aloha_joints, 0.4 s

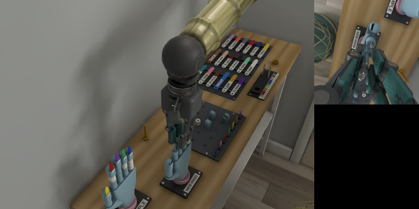R joints 118 -10 84 93 -62 -77 -5, 475 382 187, -1 3 -100, 97 23 -1, 16. Torso joints 499. Camera 106 793 791, 55 -50 -67, -70 -72 -3
[2.065, -0.171, 1.468, 1.627, -1.078, -1.346, -0.081, 0.14, 0.499]

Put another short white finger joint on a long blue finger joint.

[2.059, -0.172, 1.461, 1.630, -1.085, -1.339, -0.078, 0.00, 0.499]
